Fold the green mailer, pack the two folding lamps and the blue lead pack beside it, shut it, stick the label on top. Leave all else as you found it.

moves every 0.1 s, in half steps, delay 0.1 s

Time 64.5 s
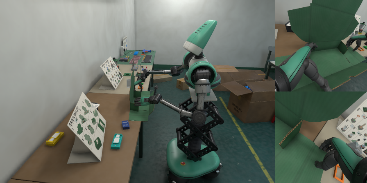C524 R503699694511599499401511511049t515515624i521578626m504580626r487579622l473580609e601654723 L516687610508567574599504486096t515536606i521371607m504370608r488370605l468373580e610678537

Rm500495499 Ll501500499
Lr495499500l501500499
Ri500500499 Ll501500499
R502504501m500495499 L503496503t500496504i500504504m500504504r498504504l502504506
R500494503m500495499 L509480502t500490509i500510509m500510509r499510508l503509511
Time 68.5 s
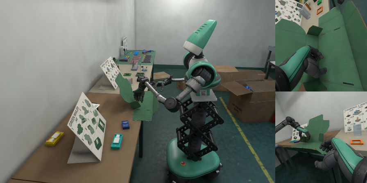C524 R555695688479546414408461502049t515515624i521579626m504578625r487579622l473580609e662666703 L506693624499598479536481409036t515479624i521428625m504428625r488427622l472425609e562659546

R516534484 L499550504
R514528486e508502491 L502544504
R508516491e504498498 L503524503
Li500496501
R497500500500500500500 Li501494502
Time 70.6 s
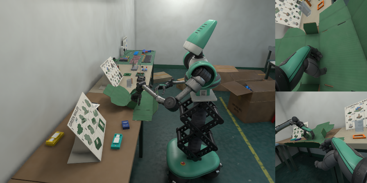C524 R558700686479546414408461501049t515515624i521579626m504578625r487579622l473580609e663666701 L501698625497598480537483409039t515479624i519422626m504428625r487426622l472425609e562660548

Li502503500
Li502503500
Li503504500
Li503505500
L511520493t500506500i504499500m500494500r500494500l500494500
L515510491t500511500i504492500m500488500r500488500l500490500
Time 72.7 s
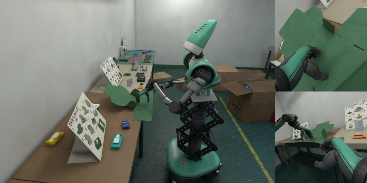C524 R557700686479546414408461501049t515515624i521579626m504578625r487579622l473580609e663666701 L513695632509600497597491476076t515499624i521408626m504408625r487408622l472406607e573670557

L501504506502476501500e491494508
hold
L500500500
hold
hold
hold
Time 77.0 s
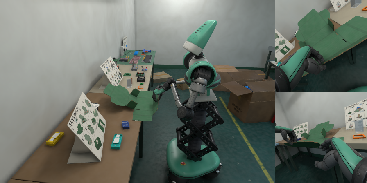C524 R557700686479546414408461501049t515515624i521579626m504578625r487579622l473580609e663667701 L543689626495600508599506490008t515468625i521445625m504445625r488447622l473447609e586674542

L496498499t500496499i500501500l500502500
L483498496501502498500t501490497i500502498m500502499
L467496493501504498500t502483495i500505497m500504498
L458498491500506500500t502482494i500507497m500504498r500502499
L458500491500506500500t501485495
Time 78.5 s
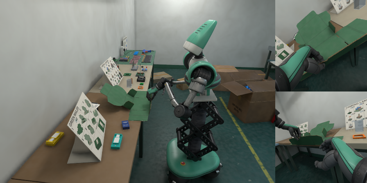C524 R557700686479546414408461501049t515515624i521579626m504578625r487579622l473580609e663667701 L528686625496600508599505486000t515462624i521448624m504448624r488449621l473449609e579671542

L500500500t500487495
hold
hold
L503500497500504500500
L505500494500506500500
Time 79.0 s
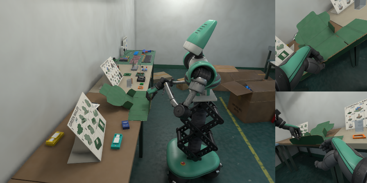C524 R557700686479546414408461501049t515515624i521579626m504578625r487579622l473580609e663667701 L528686625496600508599505485000t515462624i521448624m504448624r488449621l473449609e579671541

L505500491500508500500
L504498493500506500500
L504498495500504500500
hold
hold
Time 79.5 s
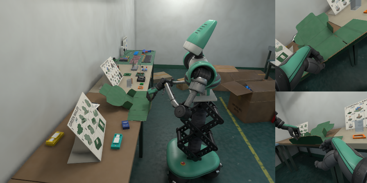C524 R557700686479546414408461501049t515515624i521579626m504578625r487579622l473580609e663667701 L529686624496600508598506481000t515462624i521447624m504448624r488450621l473449609e580671539

hold
Lt500494498i500504499m500502499r500501499
Lt499500500i500501500m500501500r500500501
Lt500501500i500499500m500499500r500499500l500499500
Lt500501500i500498500m500498500r500498500l500498500
Lt500501500i500497500m500497500r500497500l500497500
Lt500502500i500497500m500496500r500496500l500496500
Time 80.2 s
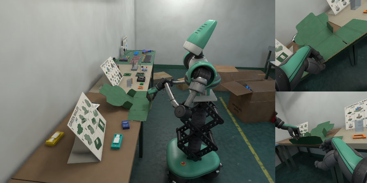C524 R557700686479546414408461501049t515515624i521579626m504578625r487579622l473580609e663667701 L529686624496600508598505481003t515464624i521446625m504446624r488448621l473447609e580671539

Lt500508500i500491501m500489501r500487500l500491500
Lt500514500i500485501m500485501r500482500l498483500
L500500500i500486500m500487500l500487500
Lt500507500m500492500r500491500l500491500
Ll500494500
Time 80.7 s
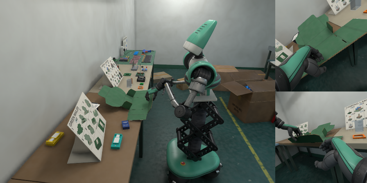C524 R557700686479546414408461501049t515515624i521579626m504578625r487579622l473580609e663667701 L529686624496600508598505481032t515478624i521430625m504430625r488429621l472430609e580671539

Ll500495500
hold
hold
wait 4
L503490500
L507476498
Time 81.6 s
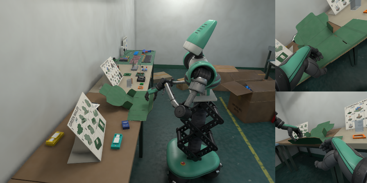C524 R557700686479546414408461501049t515515624i521579626m504578625r487579622l473580609e663667701 L529686624496600508598505481036t515479624i521428625m503428625r488427621l473425609e580671539

L506462499
L496456502
L480458502498506499500
L463466501494516498500
L456480500490530497500
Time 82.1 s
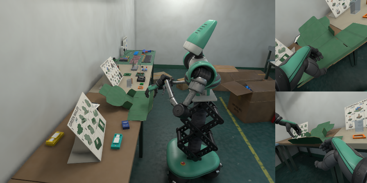C524 R557700686479546414408461501049t515515624i521579626m504578625r487579622l473580609e663667701 L527677624497600508597505478036t515479624i521428625m503428625r488427621l473425609e574668542

L456496497485548496500
L460510495484560494500
L460516495482566493500
L460516495481566495500
L461516494481566495500
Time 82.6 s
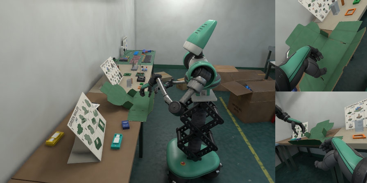C524 R557700686479546414408461501049t515515624i521579626m504578625r487579622l473580609e663667701 L517677623502600493576494435036t515479624i521428625m503428625r488427621l473425609e565660539

L463518495484562494500
L463522498485558496500
L466536503490542497500
L468554510494520498500
R496498499 L477564512
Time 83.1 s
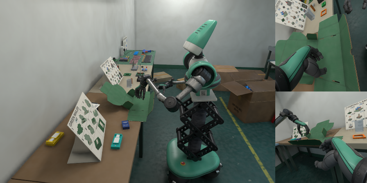C524 R557700686479546414408461501049t515515624i521579626m504578625r487579622l473580609e663667701 L507685622499598479538481410036t515479624i521428625m503428625r488427621l473425609e559655543

R490498500500498497500 L484558510
R484496500498498496500 L492554506
R482496500498498496500 L496550505
R486496499 L499538502
R493498499501500498500 L500518500
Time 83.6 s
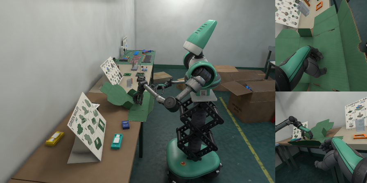C524 R554700686482546413407464500049t515515624i521579626m504578625r487579622l473580609e660667703 L504699625499598479537481409035t515479624i521430624m503428625r488427621l473425609e561658546

Li500496501
Li500495502m501499500
Li500494502
R497500479499500502500 Li500493502
R493502442501500506500 Li500492502
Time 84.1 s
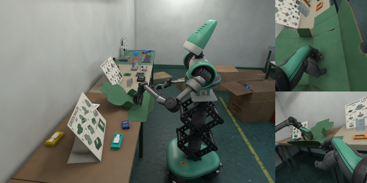C524 R554700684482546413407464501049t515515624i521579626m504578625r487579622l473580609e660667703 L504699625498598480538482409034t515479624i521432624m504427625r488427621l473425609e561659546

R481496435500500503500 Li501491502
R464478462499500494500 Li501490503
R450464492499500486500 Li501490503
R443462503498500480500 L501516496496500499500i501489502
R442464498498500480500e453486554
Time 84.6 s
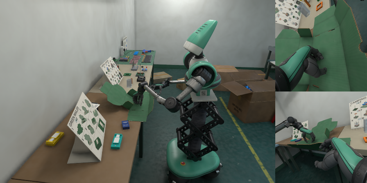C524 R545694676485546413405470501048t515515624i521579626m504578625r487579622l473580609e655668706 L504698625498598480538483409035t515479624i521431625m504427625r488427621l473425609e561659546

R439466489498500483500e448486550 Li501488502
R444472477499500489500 Li501487502
R452478463 Li501486502
R467486452501502506500
R485494443501502514500 Li500485501
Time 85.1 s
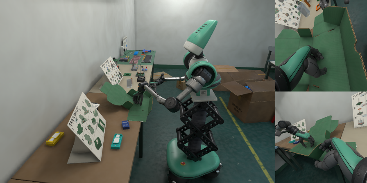C524 R532688669488547412403477501048t515515624i521577626m504578625r487579622l473580609e644667713 L504698625498598480537483409035t515479624i521431625m504427625r488427621l473425609e561658545

R507506441503500521500 Li500484501
R526514446502500525500
R528516463502500520500i500501499 Li501483502
R514510483501500511500
R501504498500500503500 Li501483502
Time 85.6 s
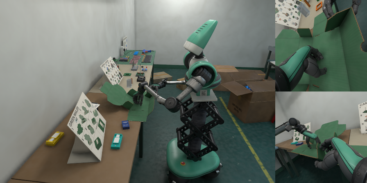C524 R536690658480546413408461500049t515515624i521579625m504578625r487579622l473580609e649672702 L504698625498598480537482409035t515479624i521430625m504427625r488427621l473425609e561658545

Li501483502
Li501482502
R497502500i500499501
L500518497i501481501
R496504499
